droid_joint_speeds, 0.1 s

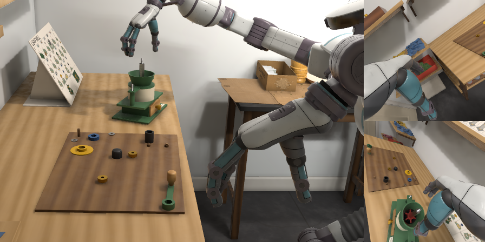R joints 127 68 -67 82 103 -80 -26, 782 -498 259, 0 -1 -100, 75 66 0, 106, tips 21 -5 153, 33 121 154, 9 120 154. L joints 37 75 43 112 81 -100 12, 546 602 289, 0 0 -100, -100 0 0, 119, tips 21 13 152, 30 -130 154, 6 -130 154. Torso joints 284. Base. Camera 714 1248 665, -5 -93 -37, -100 4 5

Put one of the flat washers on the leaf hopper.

[0.00, 0.00, 0.00, 0.00, 0.00, 0.00, 0.00, 0.24, 0.000, -0.027, -0.005, -0.038, 0.023, -0.005, -0.001, -0.230, -0.211, 0.00, 0.00, 0.00, 0.00, 0.00, 0.00, 0.00, 0.00, 0.000, 0.000, 0.000, 0.000, 0.000, 0.000, 0.000, 0.000, 0.000, 0.000, 0.000, 0.000, 0.00]
